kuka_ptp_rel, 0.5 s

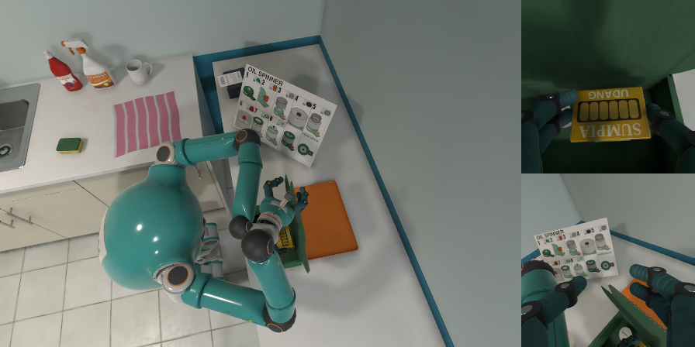R joints 118 56 -6 107 90 -97 129, 477 -80 389, 51 73 -46, 73 -65 -22, 48, tips 0 -33 146, 12 32 146, -12 32 147. L joints 144 23 -76 100 -101 98 10, 452 -136 105, 57 0 -82, -11 -99 -8, 76, tips 0 49 145, 12 -42 147, -12 -45 147. Torso joints 321. Base. Camera 361 -421 1164, 5 46 -89, 98 -19 -4

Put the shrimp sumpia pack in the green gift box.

R: PTP_REL {A1 -0.08, A2 0.06, A3 0.10, A4 0.03, A5 0.06, A6 0.00, A7 -0.03}
R: GRIP(48.5)
L: PTP_REL {A1 -0.19, A2 -0.72, A3 -0.36, A4 -0.71, A5 -0.41, A6 -0.29, A7 -0.01}
L: GRIP(60.7)
L: SET_thumb({thumb_x 0.0, thumb_y 1.0, thumb_z 0.0})
L: SET_index({index_x 0.0, index_y -1.7, index_z 0.0})
